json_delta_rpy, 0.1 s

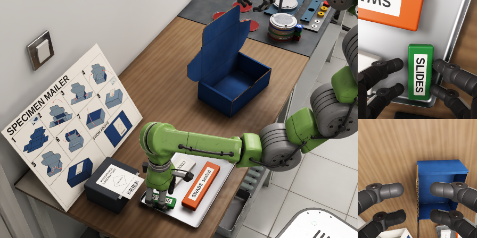R 627 -172 233, -2 25 -97, -100 -1 2, 28, tips 18 -22 131, 18 22 131, -18 22 131, -18 -22 131. L 415 512 27, 0 0 -100, -42 91 0, 36, tips 19 27 146, 18 -25 146, -18 -25 146, -18 26 146. Base. Camera -123 1032 1129, 46 -51 -72, -74 -67 0

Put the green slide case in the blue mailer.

{"right": {"position": {"x": -0.2, "y": -0.3, "z": 0.1}}, "left": {"position": {"x": 0.6, "y": -2.0, "z": -1.3}, "grip": 0.30, "thumb": {"thumb_x": 0.0, "thumb_y": 1.3, "thumb_z": -0.2}, "index": {"index_x": 0.0, "index_y": -1.2, "index_z": 0.3}, "middle": {"middle_x": 0.0, "middle_y": -1.0, "middle_z": 0.3}}}
